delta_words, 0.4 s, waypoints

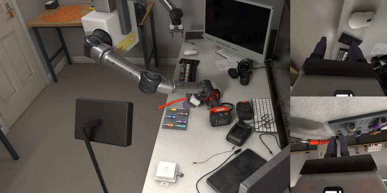R 118 1036 1184, -63 76 15, -22 1 -97, 12. L 134 921 1845, 0 100 0, 98 0 -19, 64. Base. Camera 1091, -7 62 78, 99 12 0

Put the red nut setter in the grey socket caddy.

R left 1 up 38 away 52 ccw 3 tipright 15 close 12 L left 1 tipaway 0 B500500500
